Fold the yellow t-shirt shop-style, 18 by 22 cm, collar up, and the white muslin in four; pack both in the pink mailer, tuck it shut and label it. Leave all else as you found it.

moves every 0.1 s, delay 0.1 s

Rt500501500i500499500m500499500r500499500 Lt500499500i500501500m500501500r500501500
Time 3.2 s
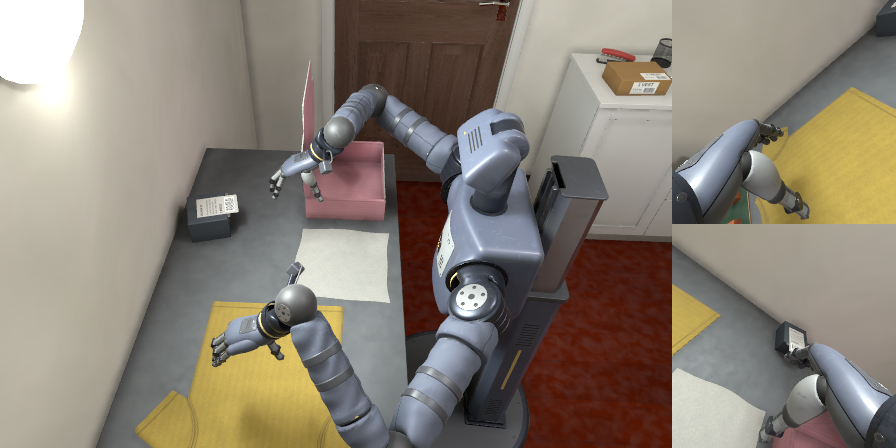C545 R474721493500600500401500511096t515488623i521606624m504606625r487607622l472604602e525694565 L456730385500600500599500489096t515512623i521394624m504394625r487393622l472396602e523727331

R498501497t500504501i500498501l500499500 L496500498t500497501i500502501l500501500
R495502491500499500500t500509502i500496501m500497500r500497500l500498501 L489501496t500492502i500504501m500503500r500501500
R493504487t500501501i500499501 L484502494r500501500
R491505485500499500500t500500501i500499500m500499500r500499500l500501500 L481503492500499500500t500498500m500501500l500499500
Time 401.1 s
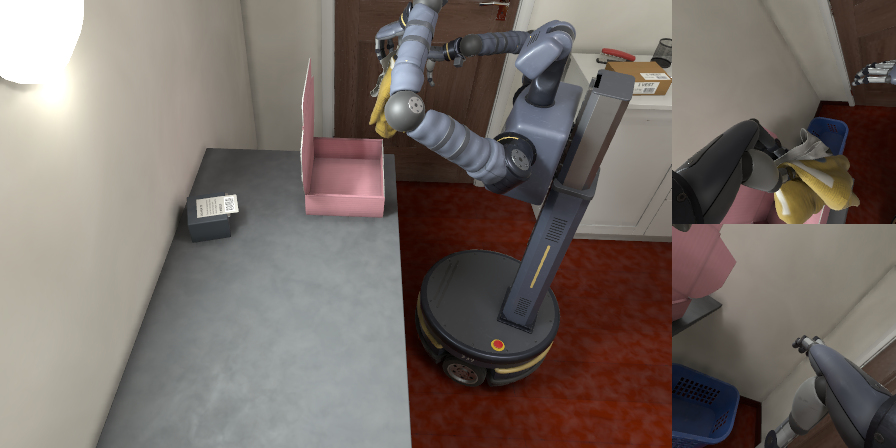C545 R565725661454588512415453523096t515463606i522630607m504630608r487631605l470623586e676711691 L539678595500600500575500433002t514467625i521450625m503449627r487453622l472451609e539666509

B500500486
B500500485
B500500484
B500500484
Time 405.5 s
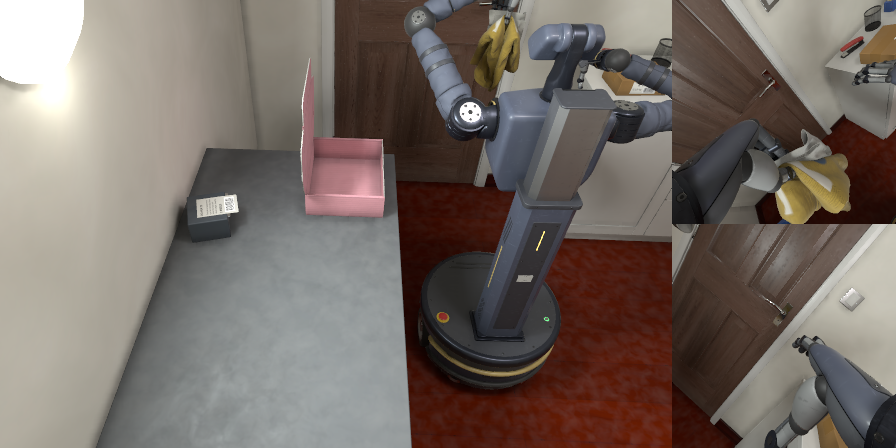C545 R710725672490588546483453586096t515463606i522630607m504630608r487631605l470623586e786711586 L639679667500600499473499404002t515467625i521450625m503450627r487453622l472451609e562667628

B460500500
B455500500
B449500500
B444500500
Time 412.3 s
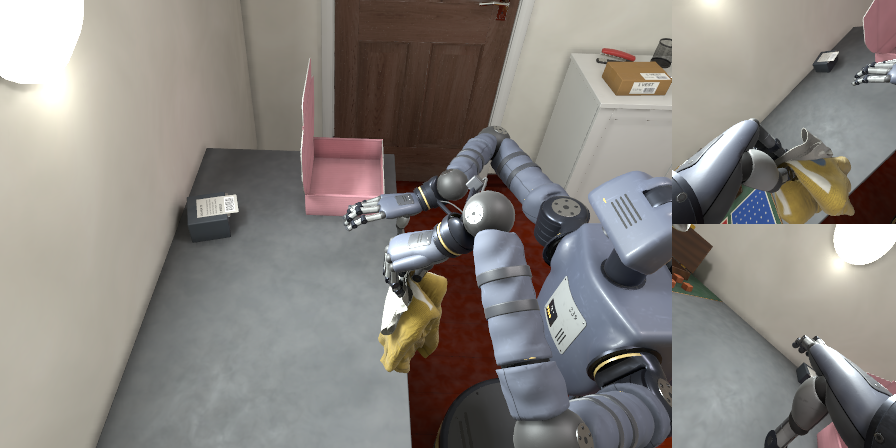C545 R523725461454588490414452481096t515463606i522630607m504630608r487631605l470623586e608711539 L530678391500600500597500475002t514467625i521450625m503450627r487453622l472451609e569667314

hold
hold
hold
hold
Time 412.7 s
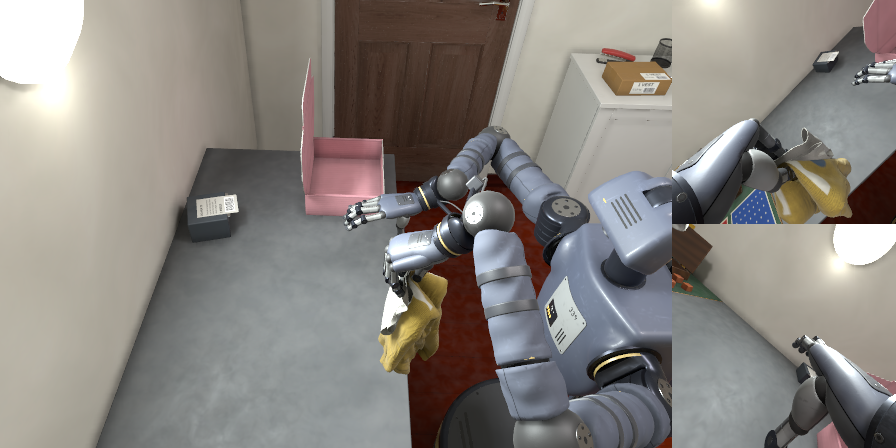C545 R523725461454588490414452481096t515463606i522630607m504630608r487631605l470623586e608711539 L530678391500600500597500475002t514467625i521450625m503450627r487453622l472451609e569667314

hold
hold
hold
hold
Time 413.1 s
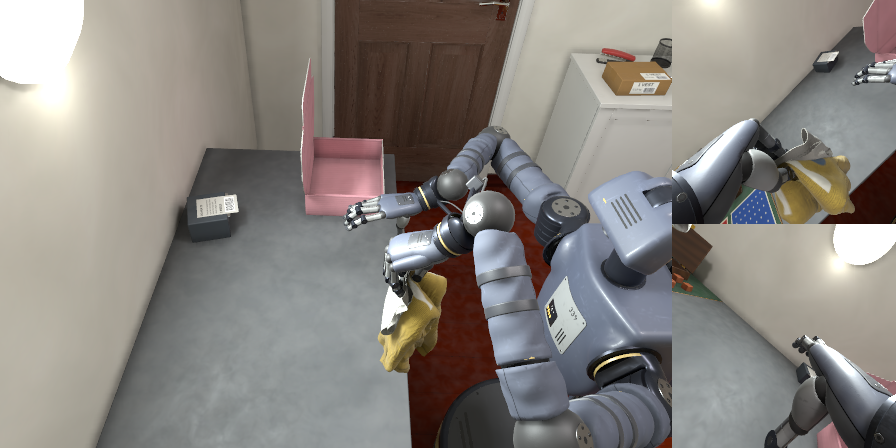C545 R523725461454588490414452481096t515463606i522630607m504630608r487631605l470623586e608711539 L530678391500600500597500475002t514467625i521450625m503450627r487453622l472451609e569667314

hold
hold
hold
hold
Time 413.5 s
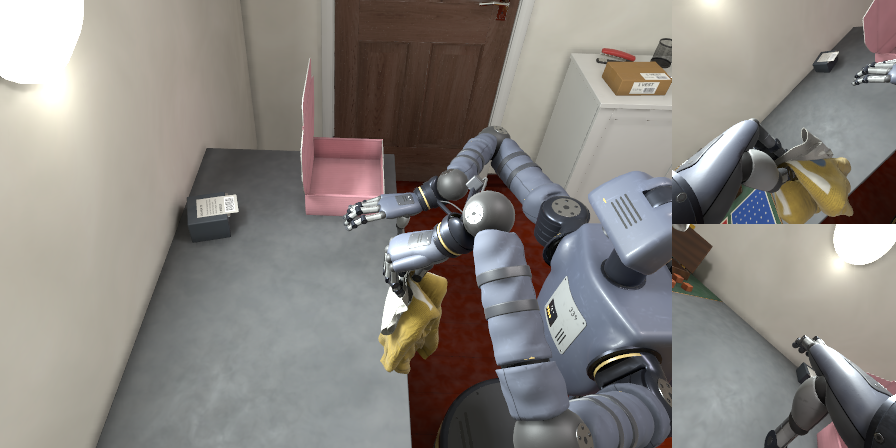C545 R523725461454588490414452481096t515463606i522630607m504630608r487631605l470623586e608711539 L530678391500600500597500475002t514467625i521450625m503450627r487453622l472451609e569667314

hold
L506504501500499500500
L511508503500498500500
L513510504500498500500
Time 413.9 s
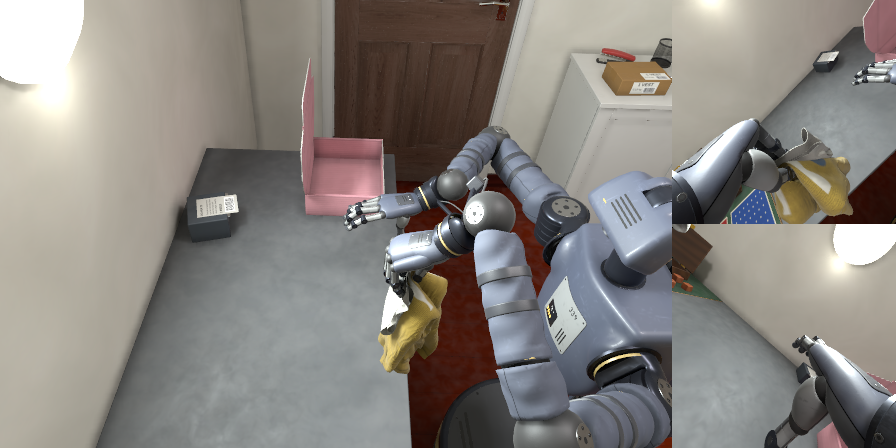C545 R523725461454588490414452481096t515463606i522630607m504630608r487631605l470623586e608711539 L531679391500600500597500475002t514467625i521450625m503450627r487453622l472451609e569667314

L513510504500498500500
L513511504500498500500
L513511504500498500500
L513512504500498500500
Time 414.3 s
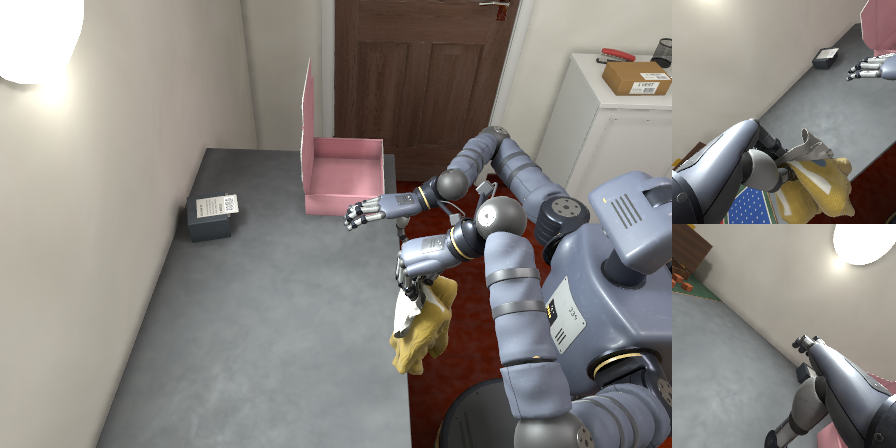C545 R523725461454588490414452481096t515463606i522630607m504630608r487631605l470623586e608711539 L536684393500600500598500478002t514467625i521450625m503450627r487453622l472451609e569667313

L512513504500498500500
L511513504500498499500
L511513504500498499500
L511514504500498500500
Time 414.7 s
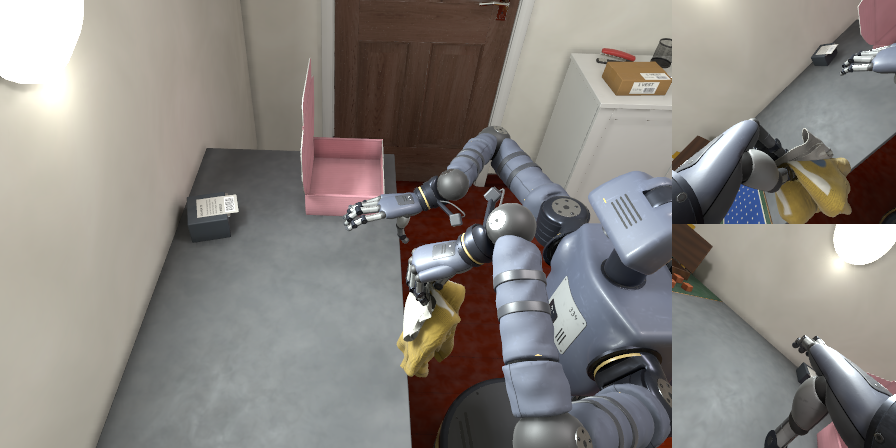C545 R523725461454588490414452481096t515463606i522630607m504630608r487631605l470623586e608711539 L542689395500600500598500481002t514467625i521450625m503450627r487453622l472451609e569668313

L510515504500498500500
L509516505500498500500
L508516505500498500500
L507516504500498499500e499499503
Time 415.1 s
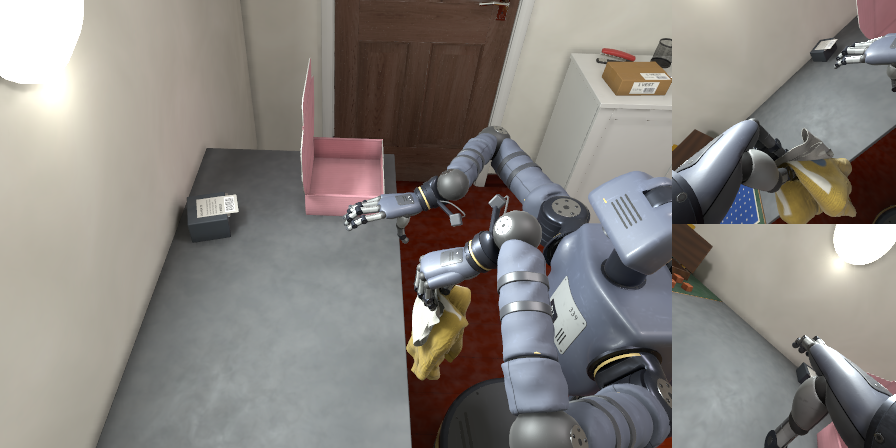C545 R523725461454588490414452481096t515463606i522630607m504630608r487631605l470623586e608711539 L546696397500600500599500484002t514467625i521450625m503450627r487453622l472451609e568668314

L507517504499498499500
L507518504499498499500
L506520504500498499500
L506520504500498499500
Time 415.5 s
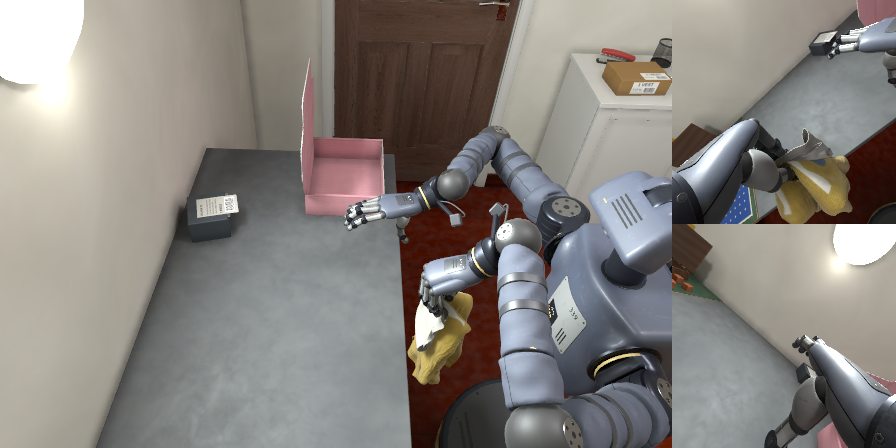C545 R523725461454588490414452481096t515463606i522630607m504630608r487631605l470623586e608711539 L549704399501600499599499487002t514467625i521450625m503450627r487453622l472451609e566669316

L506520504500498499500
L505520504500498498500
L504521504
L502521504500499498500
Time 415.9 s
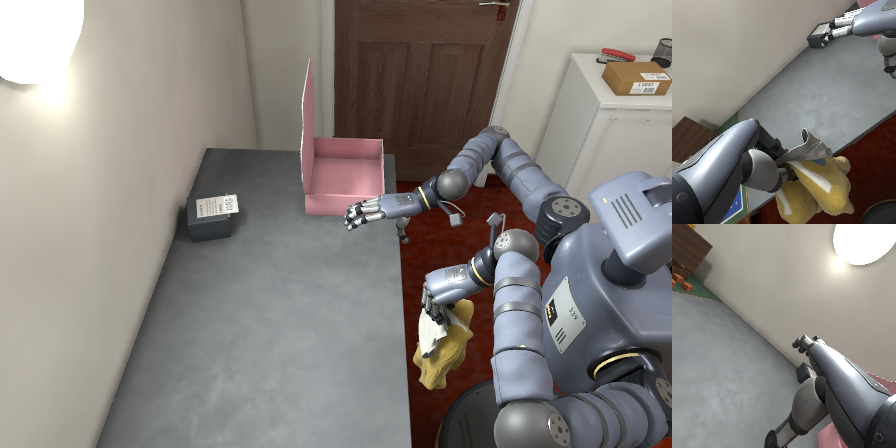C545 R523725461454588490414452481096t515463606i522630607m504630608r487631605l470623586e608711539 L552713400503600500599497490002t514467625i521450625m503450627r487453622l472451609e564671318

L502521503500498498500
L500522502500498498500
L498524502500498497500
L496524503500498496500
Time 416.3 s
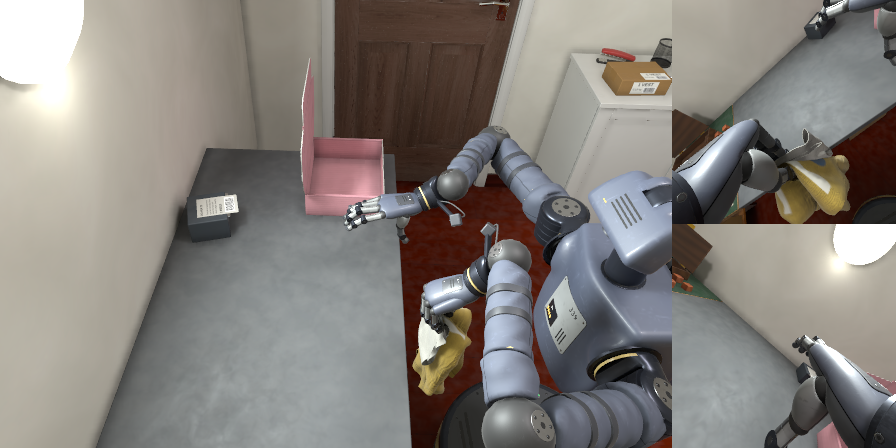C545 R523725461454588490414452481096t515463606i522630607m504630608r487631605l470623586e608711539 L552723402506600500600494493002t514467625i521450625m503450627r487453622l472451609e561675320

L494523503500498496500
L493518502499499495500e496508502
L491513501499499495500
L487508501500499496500
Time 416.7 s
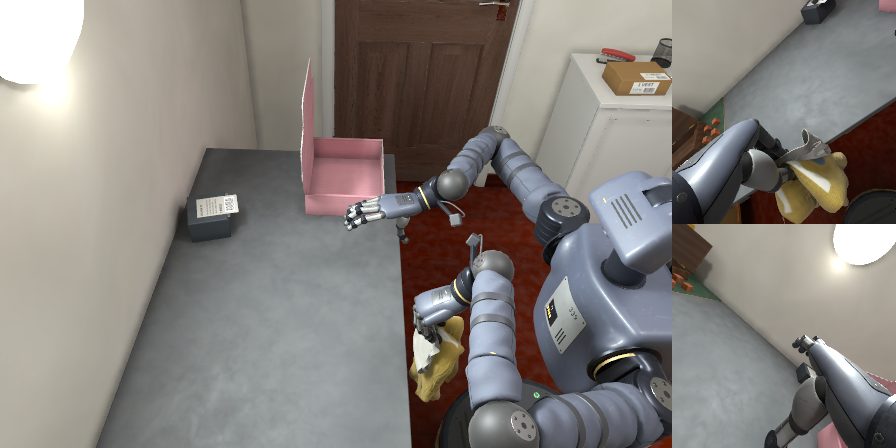C545 R523725461454588490414453481096t515463606i522630607m504630608r487631605l470623586e608711539 L550732403512599499599487495002t514467625i521450625m503450627r487453622l472451609e558680322

L483505501500500496500
L479503501500500495500
L477502501500500495500
L475502501500500495500
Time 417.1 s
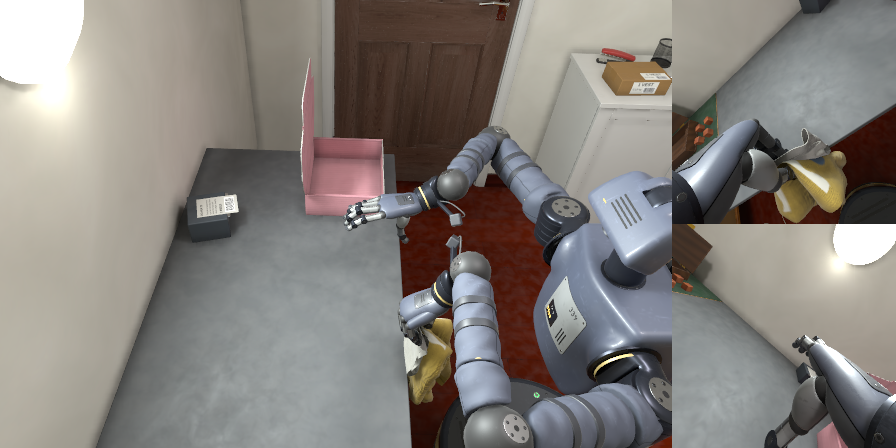C545 R523725461454588490414452481096t515463606i522630607m504630608r487631605l470623586e608711539 L543735404519598499598481496002t514467625i521450625m503450626r487453622l472451609e557684321

L475502501500500495500
L476504501500500495500
L478505501500500496500
L479506501500500496500
